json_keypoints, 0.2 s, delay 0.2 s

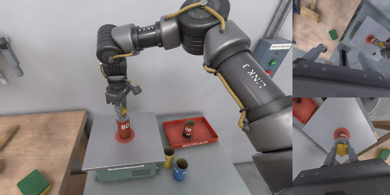R 572 -102 354, 0 0 -100, -74 67 0, 35. L 568 212 582, 0 0 -100, 0 -100 0, 110. Base. Camera 131 -32 755, 74 -30 -61, -37 -93 0
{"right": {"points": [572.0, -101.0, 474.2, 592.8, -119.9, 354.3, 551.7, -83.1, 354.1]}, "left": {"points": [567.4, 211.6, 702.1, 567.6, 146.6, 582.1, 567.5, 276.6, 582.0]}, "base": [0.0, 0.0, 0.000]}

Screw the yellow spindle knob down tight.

{"right": {"points": [571.5, -102.2, 473.9, 570.5, -112.6, 354.0, 572.2, -92.7, 353.9]}, "left": {"points": [567.5, 211.4, 702.0, 567.6, 146.4, 582.0, 567.6, 276.4, 582.0]}}
